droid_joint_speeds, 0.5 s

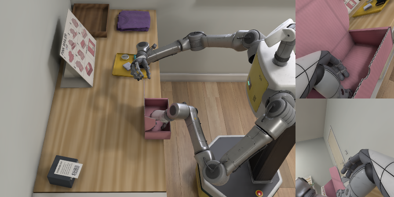R joints 42 45 -43 67 -18 61 134, 663 -151 988, -36 90 -26, 74 44 50, 40, tips 14 23 134, 25 79 135, 6 79 135, -12 80 132. L joints 44 35 -60 117 29 -76 51, 591 37 798, -1 1 -100, -88 48 2, 29, tips 15 -28 134, 25 -72 135, 7 -73 135, -12 -74 131. Torso joints 658. Base. Camera 727 1115 2292, -4 -65 -76, -100 3 3

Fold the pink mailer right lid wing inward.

[0.05, -0.20, 0.00, 0.04, -0.13, -0.21, -0.03, 0.61, 0.000, 0.000, 0.000, 0.000, 0.000, 0.000, 0.000, 0.000, 0.000, 0.000, 0.000, 0.000, 0.00, 0.00, 0.00, 0.00, 0.00, 0.00, 0.00, 0.70, 0.000, 0.000, 0.000, 0.000, -0.002, 0.000, -0.002, -0.002, 0.000, 0.000, 0.000, 0.000, 0.002, 0.000, 0.000, 0.000]
